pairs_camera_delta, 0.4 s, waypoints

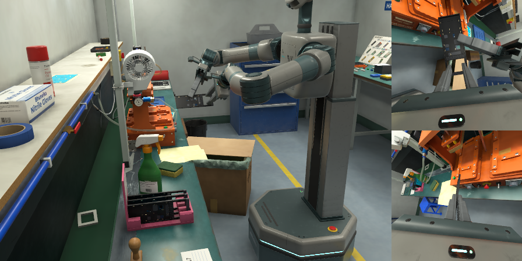R -25 -174 1782, -38 85 -37, -8 37 93, 5. L 66 -159 1770, -37 37 85, -11 -93 36, 32. Base. Camera 632, -3 -94 -33

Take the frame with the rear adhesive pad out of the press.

R: position x=+0 y=-1 z=+0 rotation rx=-0.5 ry=+0.0 rz=+0.0 grip=-5 | L: position x=+0 y=+0 z=+0 rotation rx=+0.2 ry=-0.4 rz=+0.1 grip=+10 | base forward=+0 left=+0 turn_left=+0.0
